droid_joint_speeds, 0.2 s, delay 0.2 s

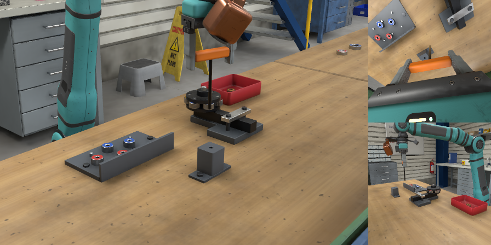R joints 10 9 75 0 96 5, 736 -121 212, 0 1 -100, 26 97 1, 83. Camera 1378 -882 483, -63 68 -38, 73 69 1

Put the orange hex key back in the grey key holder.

[0.09, 0.14, -0.07, 0.00, -0.10, -0.58, 0.33]
